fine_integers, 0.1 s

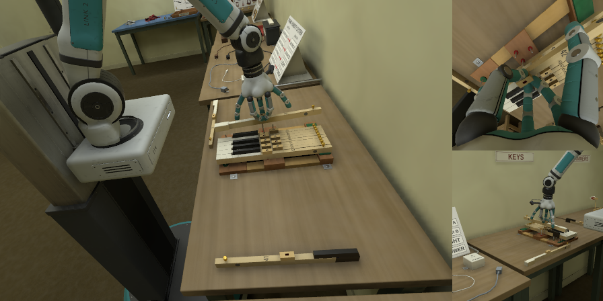R 469 163 118, 11 0 -99, 0 -100 0, 8, tips 0 -12 145, 90 -29 145, 6 10 146, -6 10 145, -89 -29 145. Base. Camera 426 -535 537, -12 78 -61, 98 1 -17
46935,16339,11782,31325,-64,1717,787,0,-1215,14508,8958,-2926,14500,634,996,14577,-634,1002,14493,-8918,-2874,14480,0,0,0

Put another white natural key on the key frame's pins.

47003,16941,10886,31394,-54,1727,1476,0,1661,12219,8922,-2923,14516,-478,-1585,12578,380,-1382,12694,-8911,-2869,14481,-8,-22,-3
